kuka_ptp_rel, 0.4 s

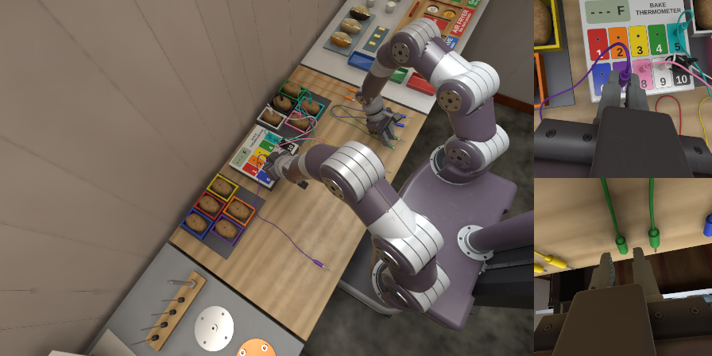R joints 21 41 30 99 -13 47 -4, 251 -302 37, -60 6 -80, -10 -100 -1, 26. L joints -16 30 22 102 1 -12 0, 554 46 142, 59 -17 -79, -27 -96 0, 12. Torso joints 774. Base. Camera 247 344 1017, 30 -26 -92, -83 -54 -12

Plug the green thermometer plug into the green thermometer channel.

R: PTP_REL {A1 0.25, A2 3.75, A3 0.43, A4 -2.46, A5 -0.30, A6 0.06, A7 -0.10}
R: GRIP(0.0)
L: PTP_REL {A1 -0.72, A2 7.84, A3 7.45, A4 -2.56, A5 0.75, A6 -23.08, A7 -0.99}
L: GRIP(0.0)
